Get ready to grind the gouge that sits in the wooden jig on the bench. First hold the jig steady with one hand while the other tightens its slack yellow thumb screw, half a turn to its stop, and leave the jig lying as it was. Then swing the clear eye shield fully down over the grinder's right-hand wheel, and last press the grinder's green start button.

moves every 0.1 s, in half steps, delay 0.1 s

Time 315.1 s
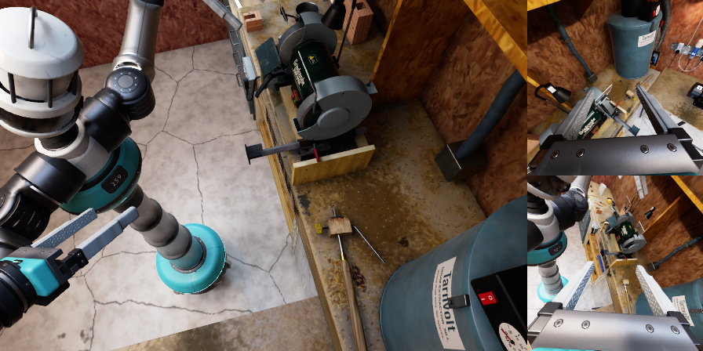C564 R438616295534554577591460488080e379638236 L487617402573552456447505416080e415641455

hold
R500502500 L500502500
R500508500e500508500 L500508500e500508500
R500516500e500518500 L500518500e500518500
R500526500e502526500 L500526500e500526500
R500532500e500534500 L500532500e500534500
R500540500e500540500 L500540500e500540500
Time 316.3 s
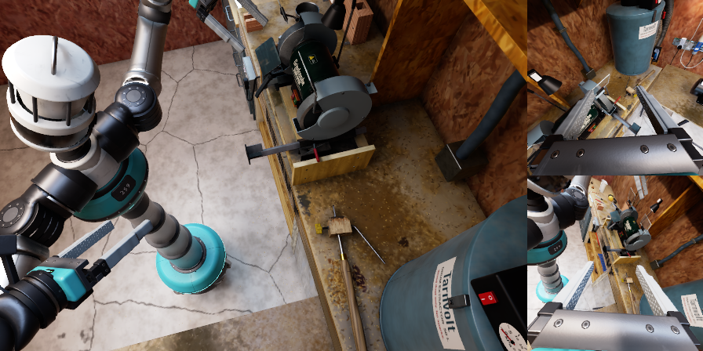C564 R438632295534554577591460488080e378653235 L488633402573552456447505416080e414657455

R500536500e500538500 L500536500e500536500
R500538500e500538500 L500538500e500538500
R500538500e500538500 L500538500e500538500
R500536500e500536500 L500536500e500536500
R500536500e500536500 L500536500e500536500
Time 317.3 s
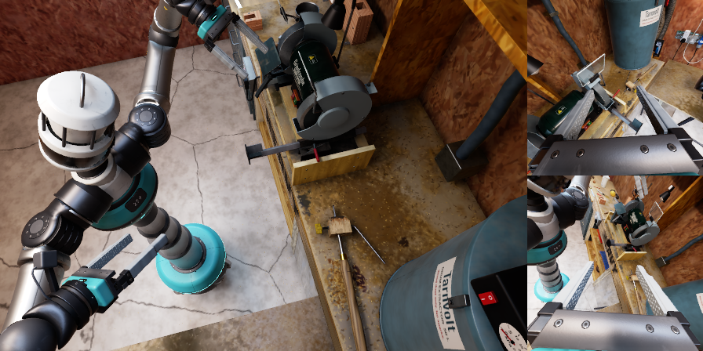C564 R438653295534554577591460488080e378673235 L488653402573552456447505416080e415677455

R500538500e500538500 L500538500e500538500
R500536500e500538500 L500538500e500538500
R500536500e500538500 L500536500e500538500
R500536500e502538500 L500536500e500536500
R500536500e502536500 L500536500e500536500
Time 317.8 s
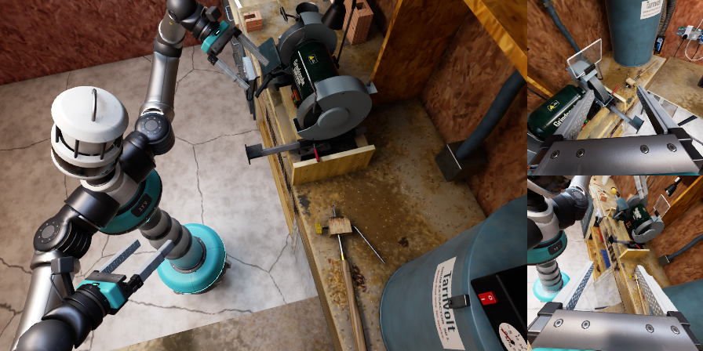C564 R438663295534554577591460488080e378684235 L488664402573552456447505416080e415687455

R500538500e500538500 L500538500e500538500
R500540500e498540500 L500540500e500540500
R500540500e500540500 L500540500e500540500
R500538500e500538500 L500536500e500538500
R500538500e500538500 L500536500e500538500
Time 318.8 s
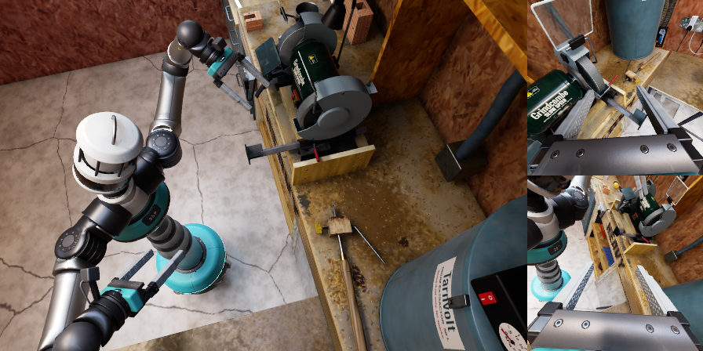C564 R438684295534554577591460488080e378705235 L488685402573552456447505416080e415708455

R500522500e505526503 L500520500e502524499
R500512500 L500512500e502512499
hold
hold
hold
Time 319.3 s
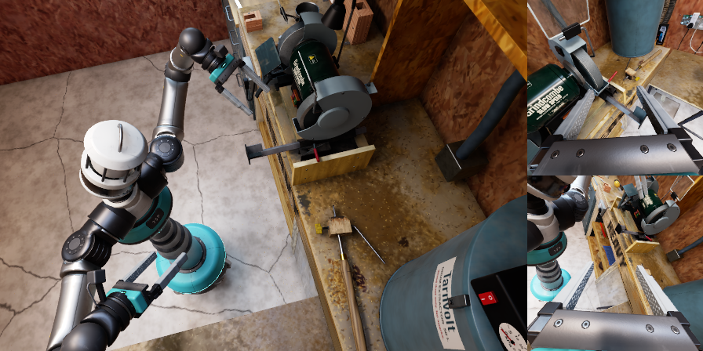C564 R438689295534554577591460488080e379710236 L488689402573552456447504416080e415713455

hold
R506510501503502497460 L502504490
R514520501506502493460 L506506475502502499500
R528538503509504488460 L512510451505504495500
R542554504514506483460 L520516433505504495500
R552566506520508478460 L526522416506506493500
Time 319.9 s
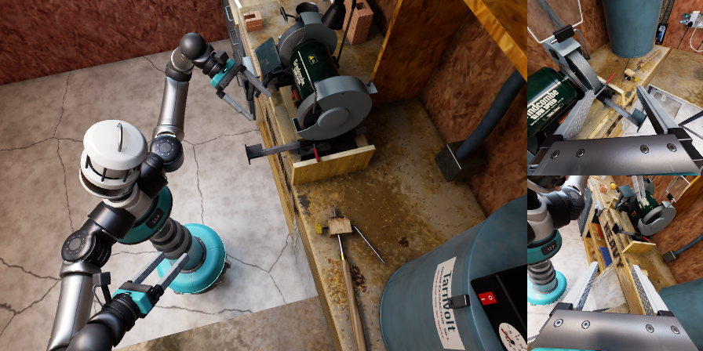C564 R441693296538549578588456485059e376715234 L489691397573552456445507416080e417712454

R559574510523508473468 L531524405507510489500
R565574513524508471500 L536526402505512487500
R569572514525508473500 L540528403503514486500
R570570517525506473500 L544530404501516486500
R570570519525506473500e517578514 L547532406501518486500
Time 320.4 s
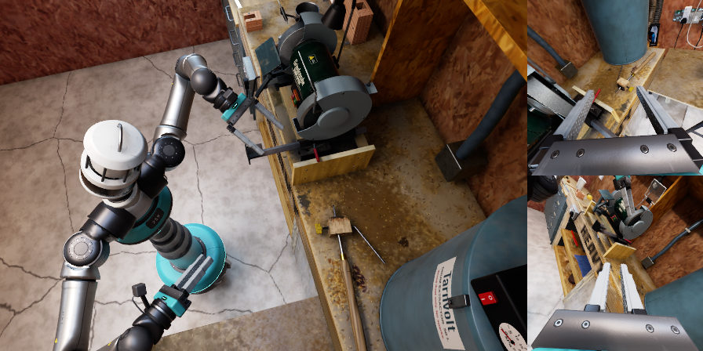C564 R457712299553521582574441468018e370734233 L498697372574548453440517422080e428706451

R573568522525508475500e528582521 L551536409500518484500
R574564526525508475500 L554538412498518483500
R575564528522508477500 L557540417495518485500
R577562529518508478500 L560544422493516486500
R578558533513510480500 L560548428493512488500
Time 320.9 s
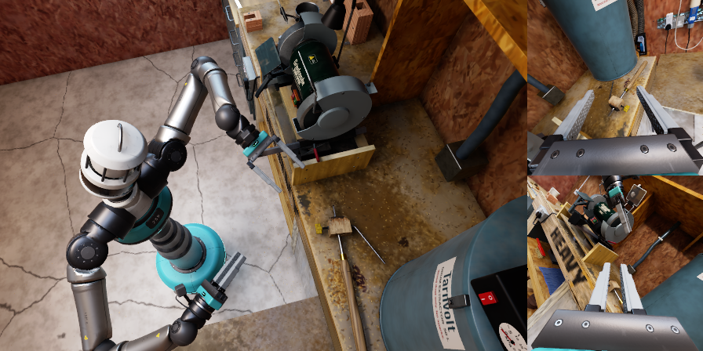C564 R477730305559490580557435449018e379758241 L511707348571538441431525433080e443701444

R577554537511514482500 L561550436492508490500
R575552539503516486500 L561554445491502494500
R574552542494518490500 L560558455490496500500
R570548543485522494500 L557560466489486503500
R564544542480526497500 L555560478490478508500
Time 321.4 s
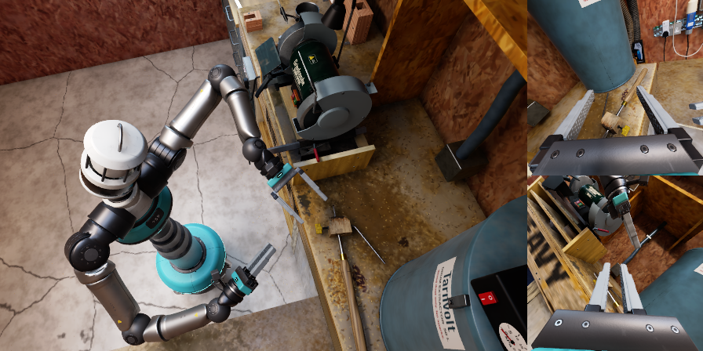C564 R498745315566476571540431440018e394776259 L527722331570529435429525434080e458700432

R551534535476526498500 L544550488491474512500
R540526530473524502500 L534542496493472513500
R529518525475520502500 L524536502495472513500
R521516517477518503500e547376450 L518530504497474514500
R518516512479516503500e548382472 L513526507497476514500
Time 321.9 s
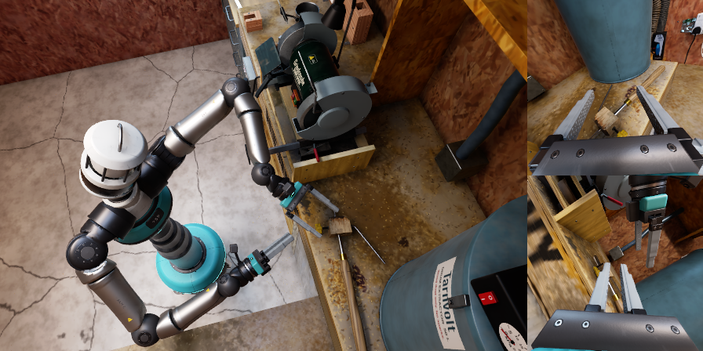C564 R511753325580489559527418449018e405764255 L537735328580533450444513418080e469700420

R520520513474518504500e551388494 L510528509497474514500
R519516517472520506500 L512530511498470516500
R519518517470520507500 L511532513500468518500
R515516514468520507500 L507528512498466518500
R513514513468520505500 L505528514498466518500
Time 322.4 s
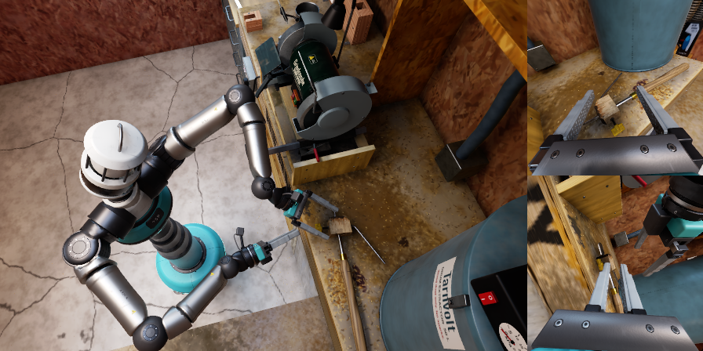C564 R516757329589505545522409466018e418735255 L541743331585544471466504406080e472696410

R511510513468520505500 L503526515500468518500
R509510514470518507500 L500524516500468518500
R507510512470518507500e532432563 L498522516500468516500
R506510508472518506500 L499522514500470516500
R506506508474516504500 L499520512501474515500
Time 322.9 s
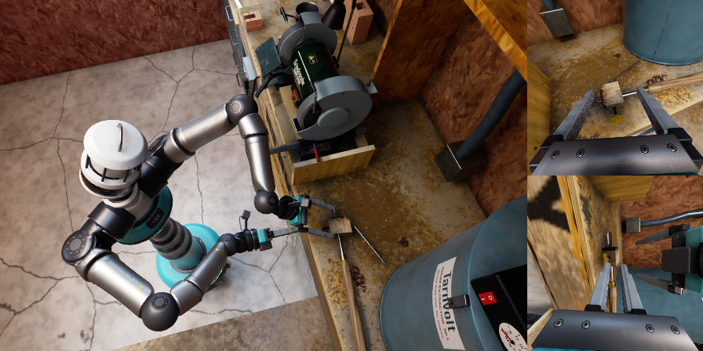C564 R518761332595520525523403490018e428716268 L541750335582557497496500400080e475693398

R504504507481512504500 L500512508500480510500
R503502505489506503500 L499508504499488506500
R501502502495504503500 L500504502499494504500
hold
R500500500500500500500
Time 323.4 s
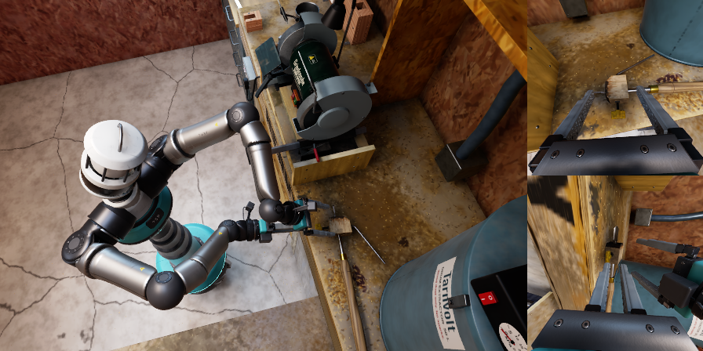C564 R519762334596526512526403503018e432709278 L541753337576564509512500401080e476693392

hold
R500500500
hold
hold
R502502500 L504506501
R502504500500500498500 L512514501499500504500
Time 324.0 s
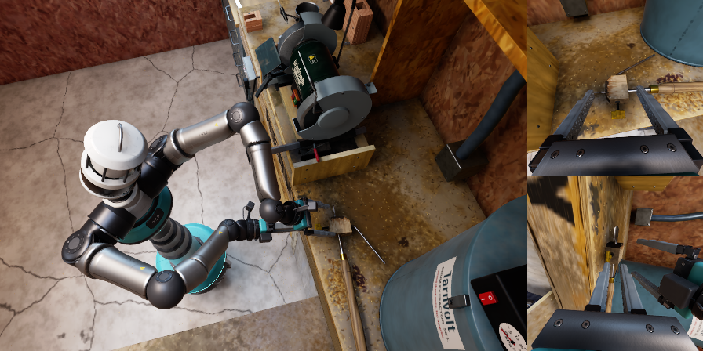C564 R520762334596526512526403503018e432709278 L541753337576564510512500401080e476693392

R504508501499500496500 L524530502500500508500
R508512502499500494500 L534544502500500510500
R510518500502502492500 L539550501500502510500
R512520501503502488500 L538546503498502508500
R512520503501500488500 L536540503
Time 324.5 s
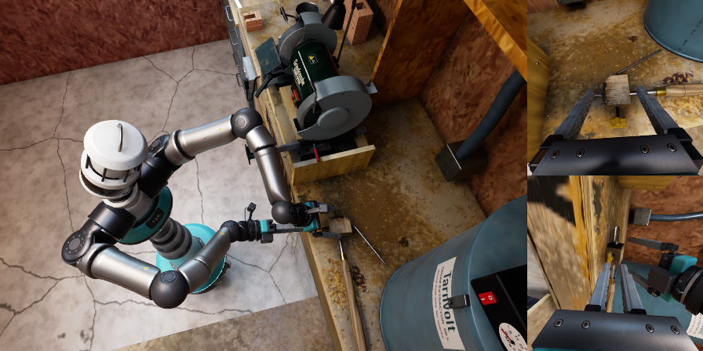C564 R521764334597522512521402503018e433714279 L548762337571570509512501401080e478698390

R510516500500500492500 L534536504
R506512499501500494500 L526530502
R504508501501500496500 L518522502
L512512503
L506506501
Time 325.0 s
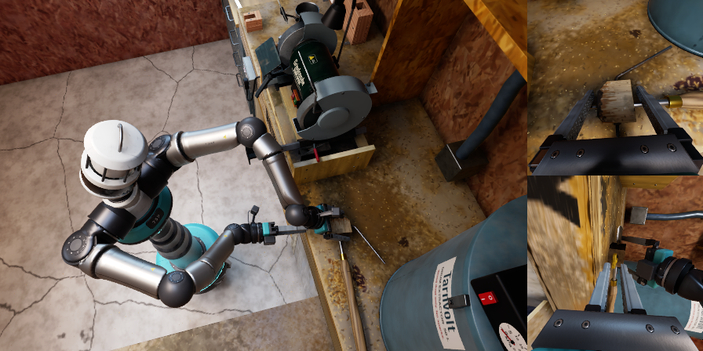C564 R523768334598514512514401502018e435721280 L556771338570571508512500401080e481704387

hold
hold
R508500500499500496500 L500498500500500500460
R517502498499500494500 L500498500500500500460
R530506497502500492500 L500500500500500500460
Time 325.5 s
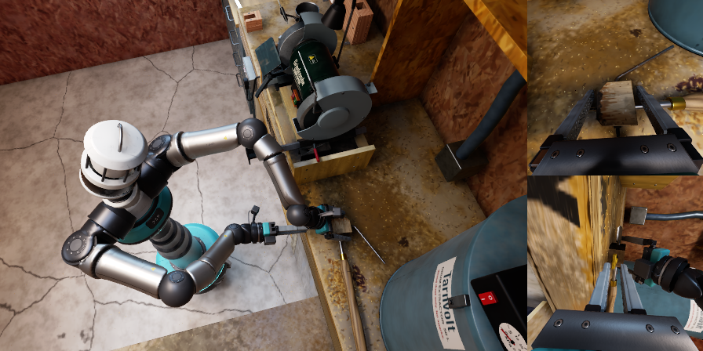C564 R525768334599512512512401502018e435723281 L557771338570571508512500401071e481704386

R538506497502502490500 L500500500500500500460
R539504499500502492500 L500500500500500500460
R534502502499500494500 L500500500500500500490
R526500502 L500500500500500500490
R516500502500500498500e500520502 L500500500500500500490
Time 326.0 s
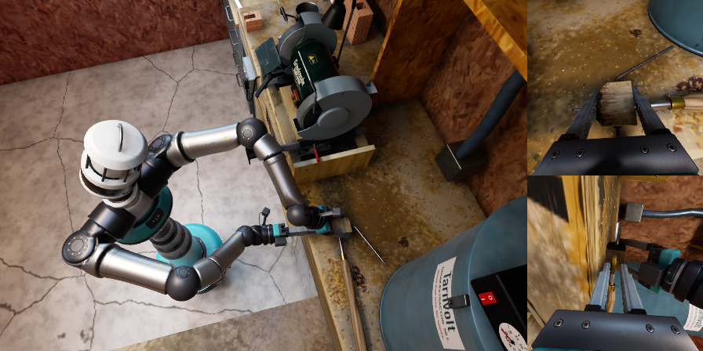C564 R533769334599506511506400501018e437728285 L557771338570571508512500401058e481704386

R508500500e497518495
R505500497e498516493
Re499510496
hold
hold
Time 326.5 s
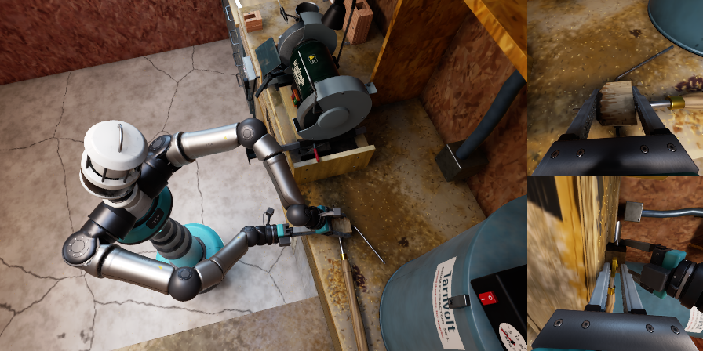C564 R536770334599505511505400501018e436733285 L557771338570571508512500401058e481704386

hold
R499502504501498496482
R499506506501498494500
hold
R499500504504500499500
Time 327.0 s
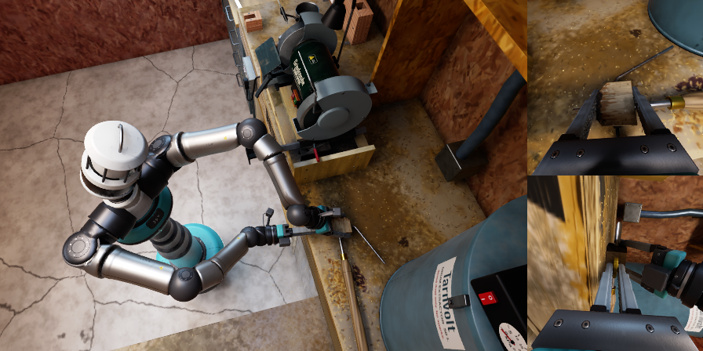C564 R536770334599503511503400501008e436734285 L557771338570571508512500401058e481704387

R500500502514500501500
R500500502528500503500
R500500502550500506500
R500500502568500510500
R500498502585500512500
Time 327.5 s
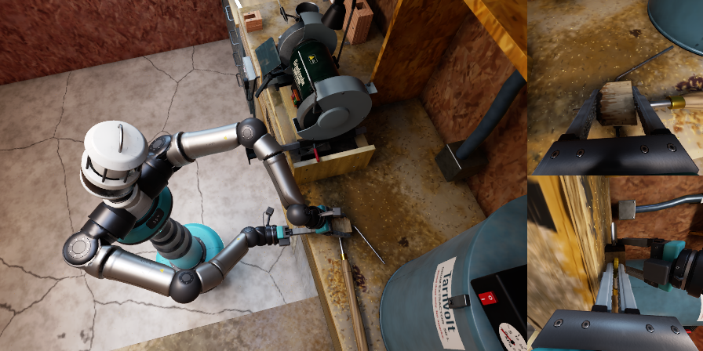C564 R536770334599501511504402479007e435738283 L557771338570571508511500401058e481704387

R500498502600502512500
R500498500606502513500e480554491
R500498500606502513500
R500496500606502513500 L500502500
R500498500606502511500
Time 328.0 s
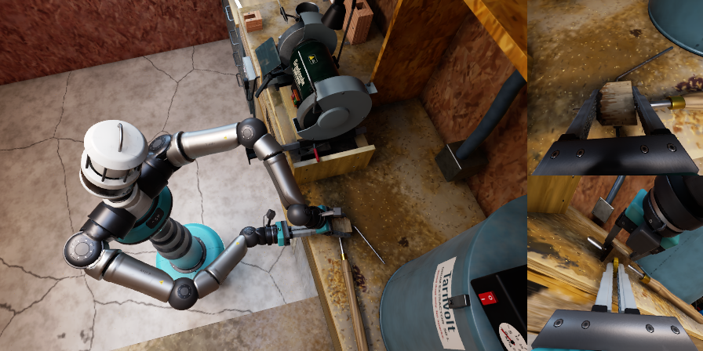C564 R536770335599503512512457410007e431752280 L557771338570571508512500401058e481704386

R500496498606502511500
R499496496606502511500
R501496496606502513500
R501496496606502513500
R501498496604504513500
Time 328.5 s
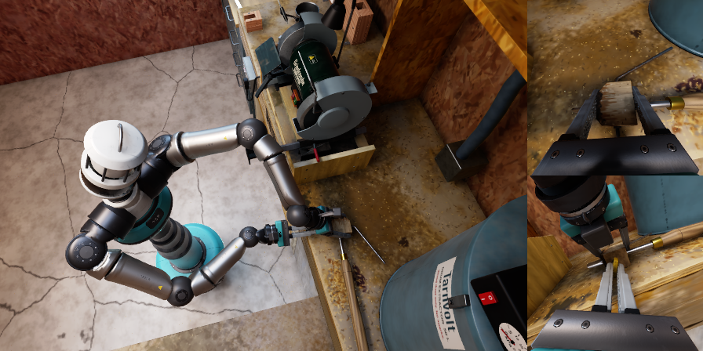C564 R536770335599502512509553416007e424768285 L557771338570571509513500401058e481704386

R501498496600504512500
R501500494586502510500e480532532
R501500494570502509500
R501500494552502506500
R501500494534502504500
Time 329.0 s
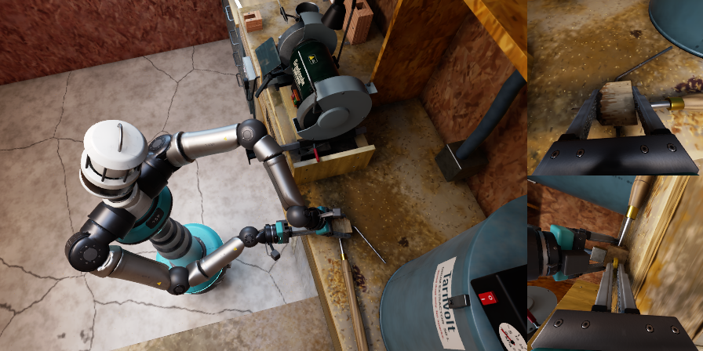C564 R536770335599502512500599484007e418778294 L557771338570570509513500401058e481704385

R501500494520502503500
R501502494512502501500
hold
hold
hold
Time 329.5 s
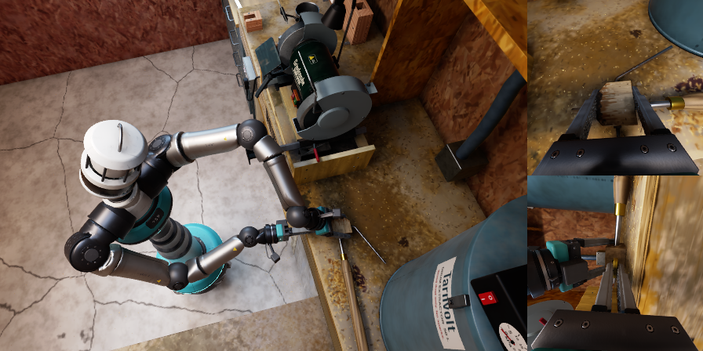C564 R536770335599501512498600503008e417780297 L557771338571570509513501401058e481704385

R501498494497500505511
R501496494494500509500
hold
R499502504
R489502502
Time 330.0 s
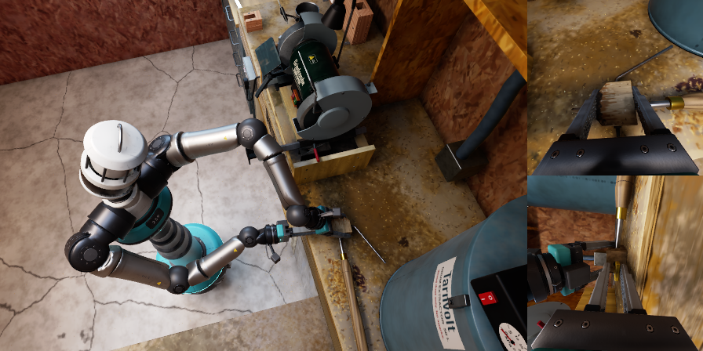C564 R536769334599505512494600500019e418778294 L557771338571570509512500401058e481704386

R478498499500500502500
R460498495499498504500
R445496489499494504500
R439490479499488506500
R440486477498484510500
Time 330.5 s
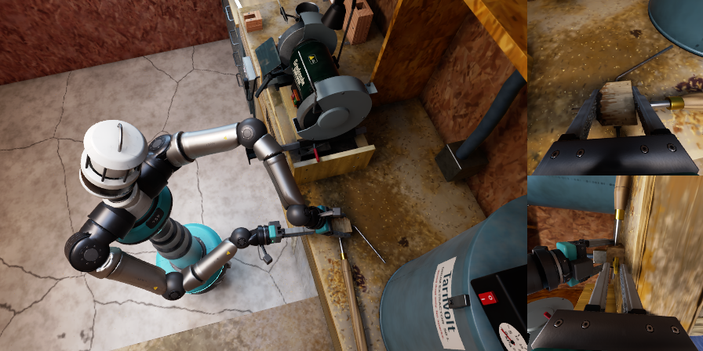C564 R527769333599508514492600499019e414780288 L557771338571570508512500401058e481704386

R455490481498486508500
R472494489499490506500
R487496495
hold
hold
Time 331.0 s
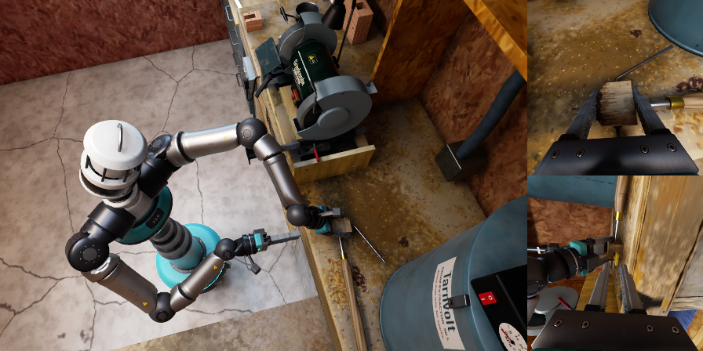C564 R517767329596514524487599497019e409777273 L557771338571570509512500401058e481704386

hold
L500502500500500500522
hold
hold
hold
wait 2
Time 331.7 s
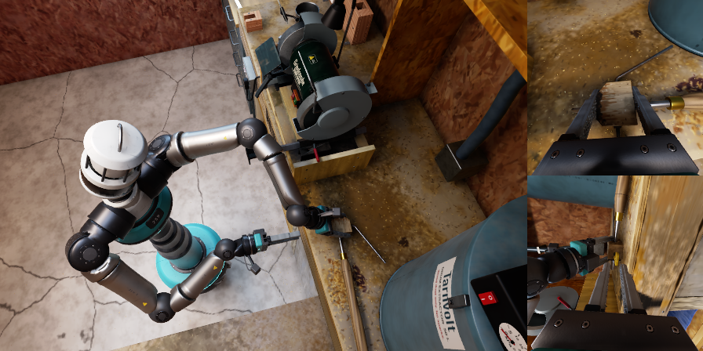C564 R517767329596514524487599497019e409777273 L557771338571570509512500401058e481704386

hold
hold
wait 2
L500498500
hold
L496496499
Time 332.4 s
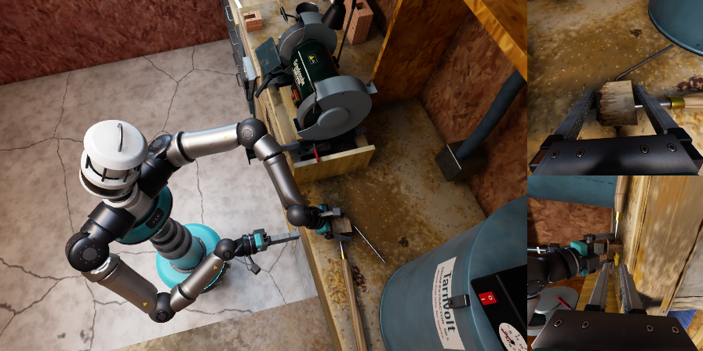C564 R517767329596514524487599497019e409777273 L557771338571570509512500401080e481704386

L490488498
L476474496
L460458495
L447442498
L438428500
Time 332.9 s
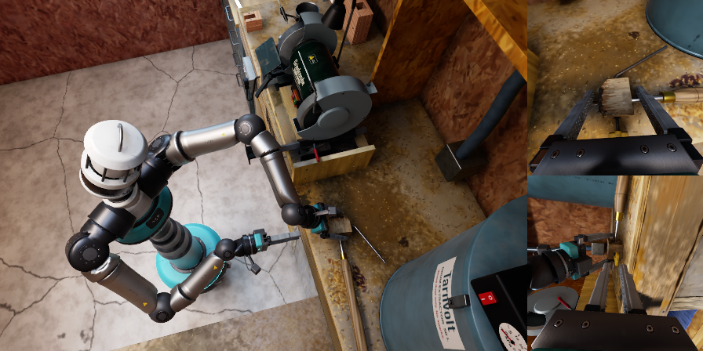C564 R517767329596514524487599497019e409777273 L552766337571570508512500401080e479700388

L437420507500498498500e476458533
L440416518501498496500e472462539
L445412530501496494500e467462542
L450412537503496495500e465464543
L452412538503496495500e465466543
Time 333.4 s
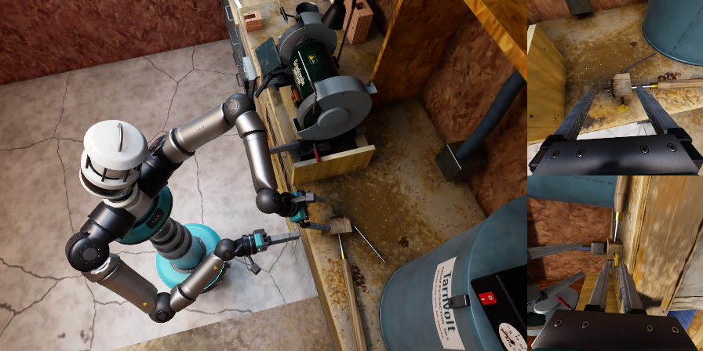C564 R517767329596514524487599497019e409777273 L536744341573568509513500401080e472689398

L451412540502496492500e464470541
L449410539502494492500e462472538
L449412539502494492500
L452412538502496492500
L451412540501496494500
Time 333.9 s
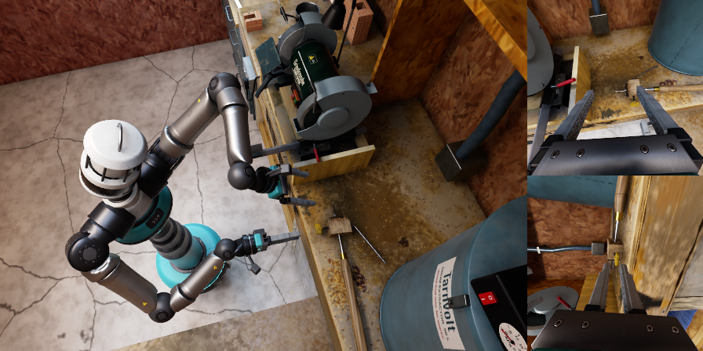C564 R517767329596514524487599497019e409777273 L522720351577563513517500401080e462681409

L453410542501494494500
L457410543502494492500
L460410546502496492500e465490525
L464410549502496492500e469494526
L470412555502496492500e466492523
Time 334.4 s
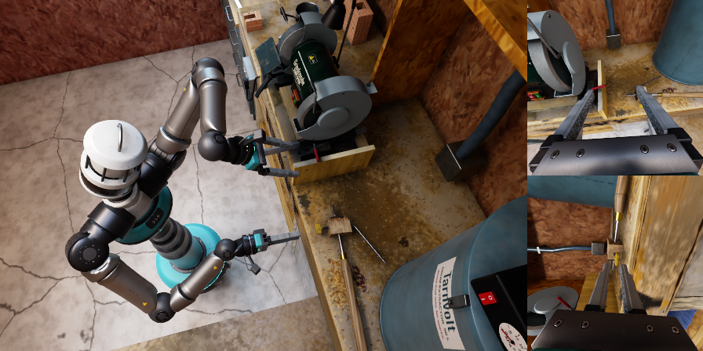C564 R517767329596514524487599497019e409777273 L510696363580557517520500402080e451676418

R500500500 L476412558504496493500e454486522
L483412564501496494500e456488520
L490414566501496494500e463494518
L500418570502496492500e461492515
L504418571502496492500
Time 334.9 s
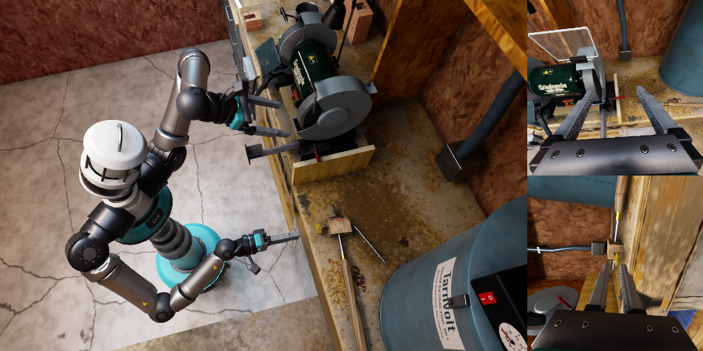C564 R517767329596514524487599497019e409777273 L504670381583552521524500403080e438674425

L502422568501496494500
L504434561501496494500
L504450544
L502468527501498496500
L501484515
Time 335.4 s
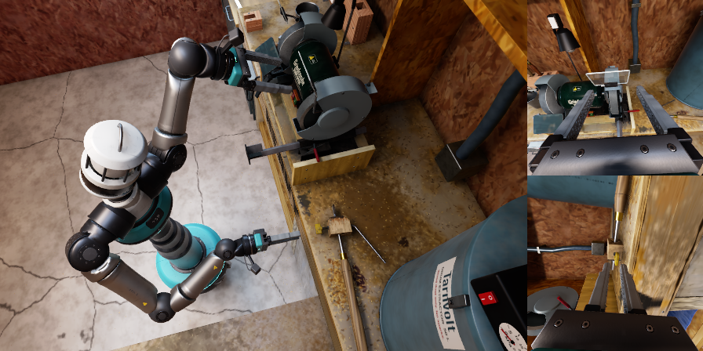C564 R517767329596514524487599497019e409777273 L505653396585548523526500404080e434672426

L501494506
L501498502
hold
L500500500
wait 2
L510498502500500500460
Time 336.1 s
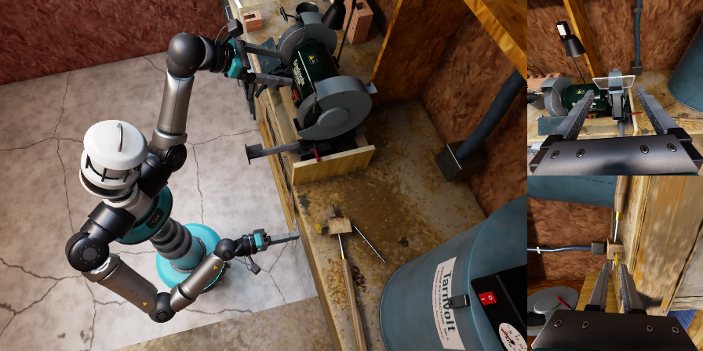C564 R517767329596514524487599497019e409777273 L505651398585547524527500404080e434672426

L523496508500502500460
L542496512500502500460
L555494517500502500460
L565492520500502500460
L563494519500502498460
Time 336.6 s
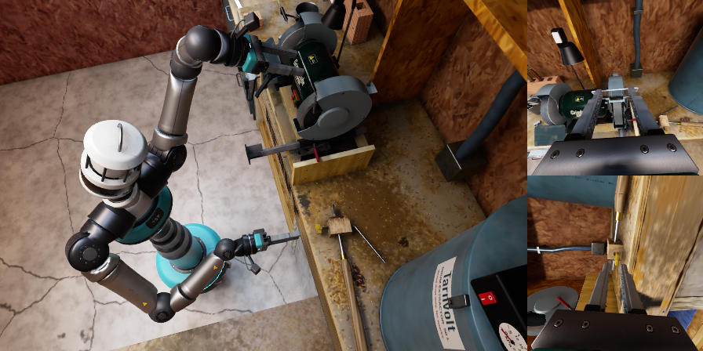C564 R517767329596514524487599497019e409777273 L515650401585547523526500403043e436672424

L538508511500502498461
L508526502
L478532497500500502500
L461534493499500504500
L457542490499500506500e496520526
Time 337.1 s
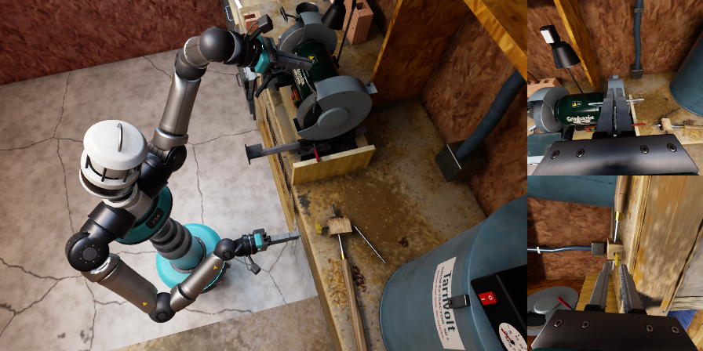C564 R517767329596514524487599497019e409777273 L518654402585547522525500403000e439674426

L459548490498500508500
L467552492498500508500e489516522
L475556494498500508500e478510522
L486558497498500508500e483512521
L496558499498500510500
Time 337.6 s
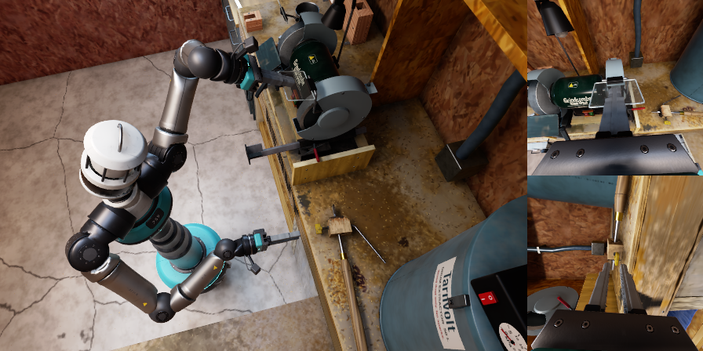C564 R517767329596514524487599497019e409777273 L509668400583552521525500403000e436679432

L502548500498500508500
L506530501
L504514501500500502500
hold
hold
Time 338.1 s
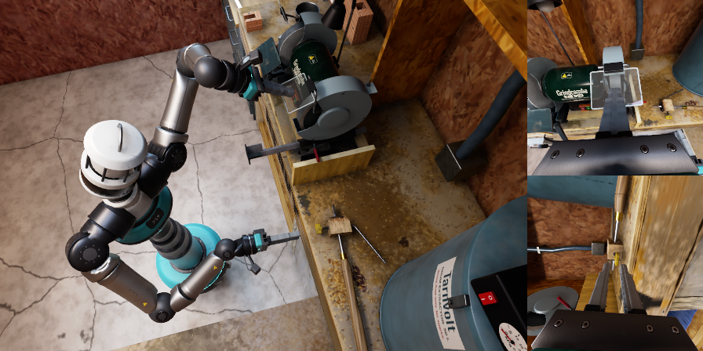C564 R517767329596514524487599497019e409777273 L510676400580556520524500403000e436683436

L500500500
hold
L502504500500500502500
L504508501
L506512501
L506512501
L506510501
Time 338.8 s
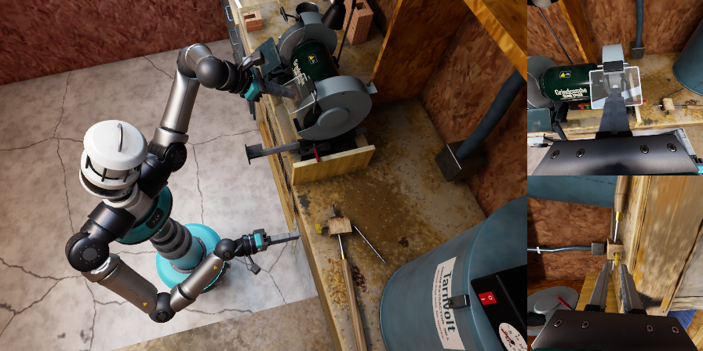C564 R517767329596514524487599497019e409777273 L510678400580557520524500403000e437684436

L508512502
L502502500500500500500
L502502500500500502500
hold
hold
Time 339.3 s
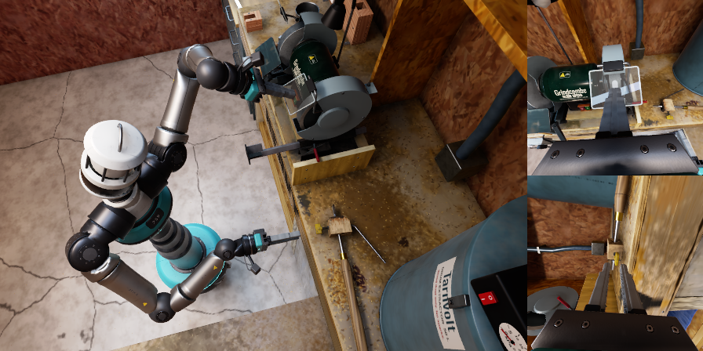C564 R517767329596514524487599497019e409777273 L510678400580556520524500403000e437684436

hold
hold
L485498501500500502500
L470494505e478494505
L449500523e454504522
L434514542500498498500e438522536
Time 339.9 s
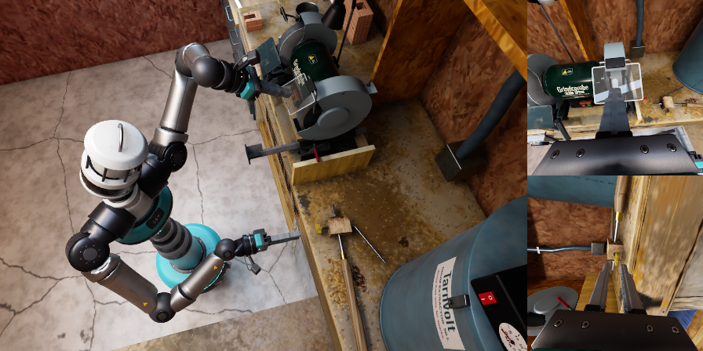C564 R517767329596514524487599497019e409777273 L506678401580557520524500403000e435684437

L442538562500498498500e438550551
L458560572e455578557
L477576569500500498500e467590552
L490584559e457584541
L503592548502498499500e458578531
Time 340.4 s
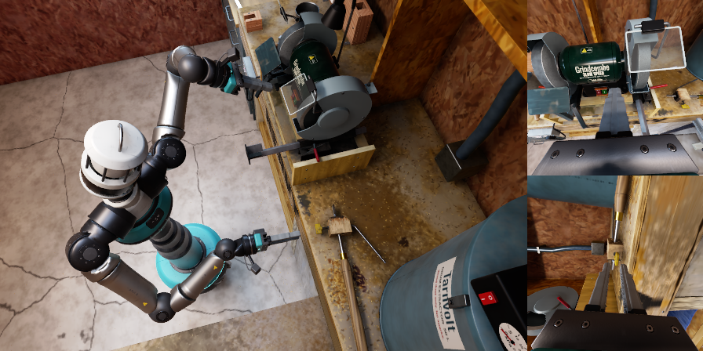C564 R517767329596514524487599497019e409777273 L495692417581555520524500403000e422699450

L514598543e459574523
L522602536e456562514
L525600533500500500500
L534586531
L543570527
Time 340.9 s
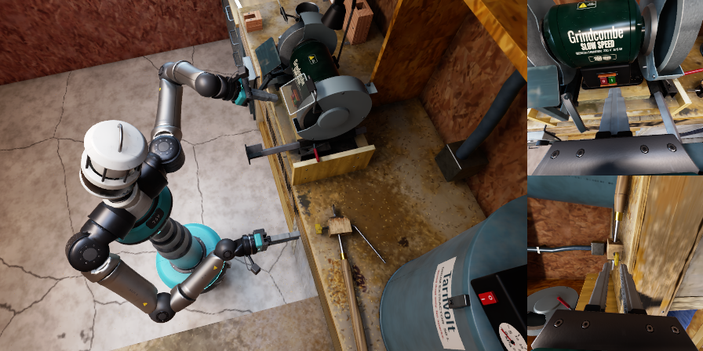C564 R517767329596514524487599497019e409777273 L500718428582553521525500403000e409718455

L543548519
L532526512
L519512505
hold
L502502500
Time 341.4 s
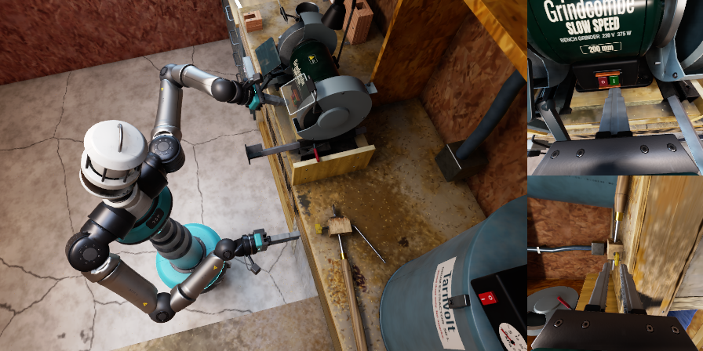C564 R517767329596514524487599497019e409777273 L508727431582554521525501403000e409720456

hold
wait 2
L504498501
L508500502
L512500501499500498500
L512500501
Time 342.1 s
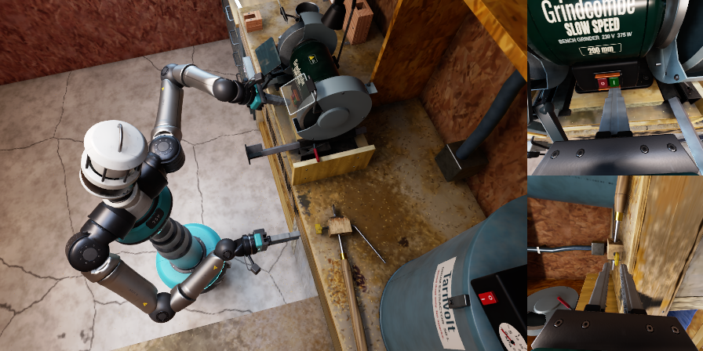C564 R517767329596514524487599497019e409777273 L510727432582554521525500403000e410720456

L512500503
L512502503
L512502503
L510502502
L510504502
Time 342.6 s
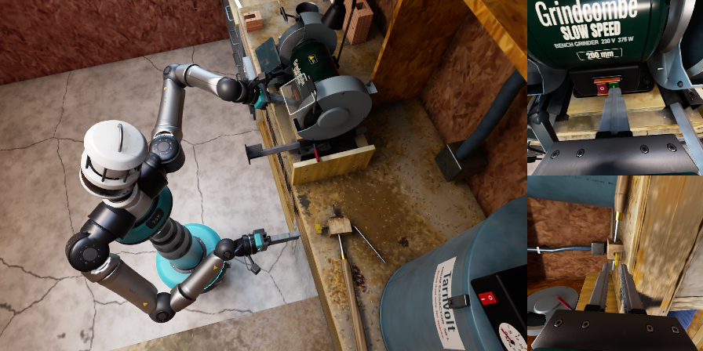C564 R517767329596514524487599497019e409777273 L513727432582553521525500403000e412720456

L512504503
L512502503
L512502503
L516504504
L519504505
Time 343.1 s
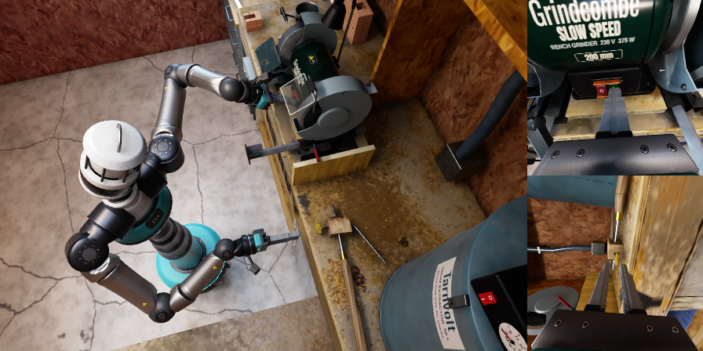C564 R516767329596514524487599497019e409777273 L514728433582553521525500403000e413720456

L504502501500500500500
hold
hold
hold
hold
